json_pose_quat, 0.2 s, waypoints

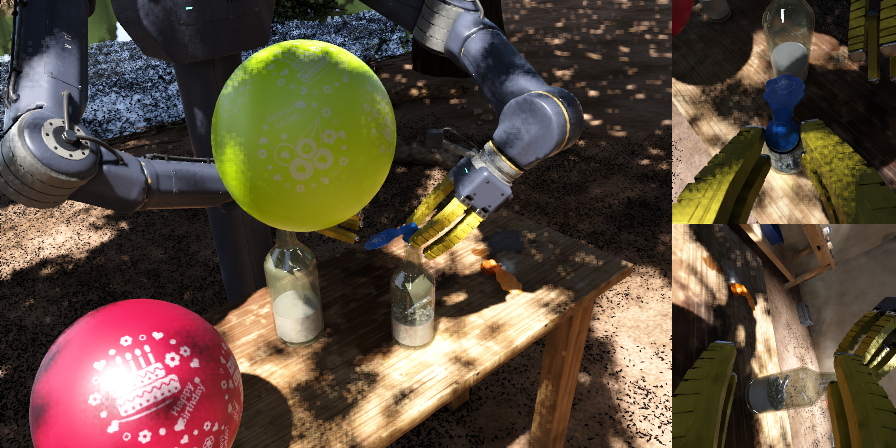R 474 11 161, 76 59 -27, 52 -30 80, 82. L 634 -8 197, -46 -49 -74, -74 68 2, 28. Camera 1089 -509 616, -69 52 -49, 64 77 -8
{"right": {"position": [0.474, 0.011, 0.161], "rotation": [0.097, 0.540, 0.585, 0.598], "gripper": 0.082}, "left": {"position": [0.634, -0.008, 0.197], "rotation": [0.334, 0.378, -0.852, 0.139], "gripper": 0.028}}

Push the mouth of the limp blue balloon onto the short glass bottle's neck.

{"left": {"position": [0.634, -0.008, 0.187], "rotation": [0.326, 0.381, -0.854, 0.137], "gripper": 0.000}}
